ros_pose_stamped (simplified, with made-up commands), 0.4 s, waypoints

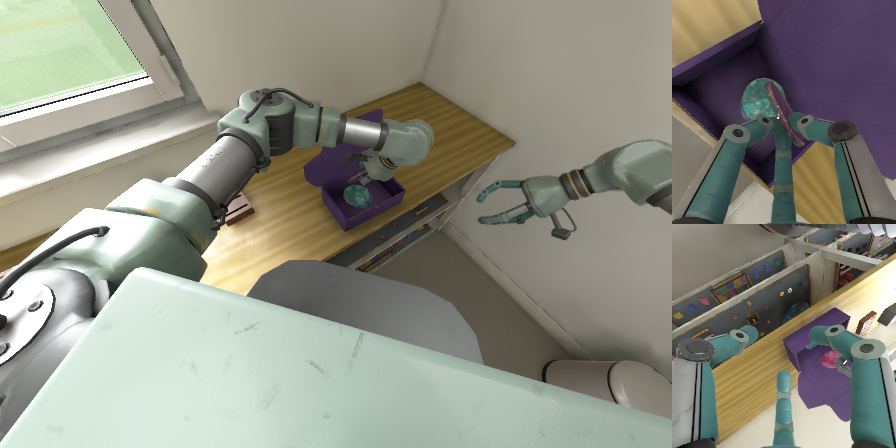R 504 -281 179, -2 58 -82, 4 82 58, 62, tips 0 -39 147, 34 20 146, -34 19 146. L 579 54 155, 36 38 -85, 60 61 52, 3, tips 0 14 146, 5 -4 145, -6 -4 145. Base. Head 15 59. Camera 93 14 665, 49 13 -86, 26 -97 0
right_pose: {position: {x: 0.5040, y: -0.2813, z: 0.1787}, orientation: {x: -0.015, y: -0.953, z: -0.302, w: 0.016}}
right_gripper: {position: 0.0622}
right_thumb: {thumb_x: 0.0000, thumb_y: -0.0394, thumb_z: 0.1469}
right_index: {index_x: 0.0336, index_y: 0.0196, index_z: 0.1464}
right_middle: {middle_x: -0.0338, middle_y: 0.0195, middle_z: 0.1465}
left_pose: {position: {x: 0.5793, y: 0.0544, z: 0.1545}, orientation: {x: 0.364, y: 0.891, z: 0.253, w: 0.100}}
left_gripper: {position: 0.0030}
left_thumb: {thumb_x: 0.0000, thumb_y: 0.0143, thumb_z: 0.1465}
left_index: {index_x: 0.0048, index_y: -0.0043, index_z: 0.1454}
left_middle: {middle_x: -0.0064, middle_y: -0.0044, middle_z: 0.1448}
base: {forward: 0.0000, left: 0.0000, turn_left: 0.000}
head: {pan: 0.262, tilt: 1.032}

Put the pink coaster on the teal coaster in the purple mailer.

right_pose: {position: {x: 0.5037, y: -0.2806, z: 0.1792}, orientation: {x: -0.015, y: -0.953, z: -0.302, w: 0.015}}
right_gripper: {position: 0.0623}
right_thumb: {thumb_x: 0.0000, thumb_y: -0.0395, thumb_z: 0.1469}
right_index: {index_x: 0.0338, index_y: 0.0196, index_z: 0.1464}
right_middle: {middle_x: -0.0339, middle_y: 0.0195, middle_z: 0.1464}
left_pose: {position: {x: 0.5968, y: 0.0654, z: 0.1065}, orientation: {x: 0.365, y: 0.890, z: 0.253, w: 0.104}}
left_gripper: {position: 0.0000}
left_thumb: {thumb_x: 0.0000, thumb_y: 0.0034, thumb_z: 0.1407}
left_index: {index_x: -0.0059, index_y: 0.0044, index_z: 0.1377}
left_middle: {middle_x: 0.0038, middle_y: 0.0022, middle_z: 0.1382}
base: {forward: 0.0000, left: 0.0001, turn_left: 0.000}
head: {pan: 0.259, tilt: 1.032}
